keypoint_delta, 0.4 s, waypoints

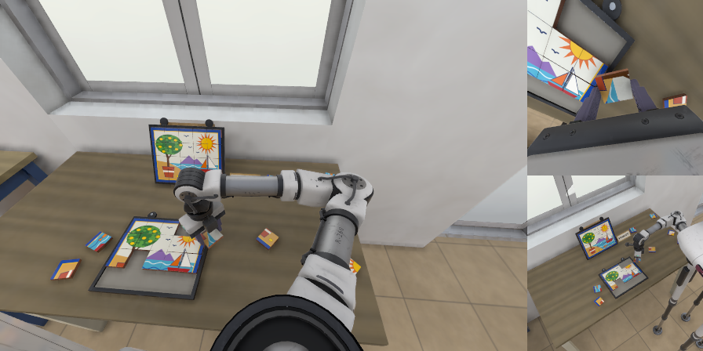R -165 565 307, 0 100 0, 70 0 71, 54. Base. Camera 634, 0 71 70, 100 0 0

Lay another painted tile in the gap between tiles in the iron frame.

R361505465528500491467501509
